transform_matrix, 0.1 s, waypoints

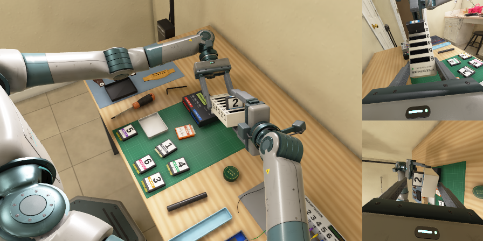R 640 -186 239, 38 79 -49, -21 -44 -87, 106. L 689 -82 148, -40 -85 -34, -91 42 0, 75. Camera 179 -511 868, 38 49 -78, 79 -61 0
right matrix: 0.903 -0.210 0.376 0.640 -0.431 -0.444 0.786 -0.186 0.001 -0.871 -0.491 0.239; gripper: 0.106
left matrix: -0.142 -0.905 -0.400 0.689 -0.308 0.425 -0.851 -0.082 0.941 0.002 -0.340 0.148; gripper: 0.075

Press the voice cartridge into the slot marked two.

right matrix: 0.905 -0.207 0.372 0.618 -0.426 -0.448 0.786 -0.232 0.004 -0.869 -0.494 0.267
left matrix: -0.142 -0.908 -0.395 0.703 -0.312 0.420 -0.852 -0.099 0.939 0.002 -0.343 0.135; gripper: 0.064
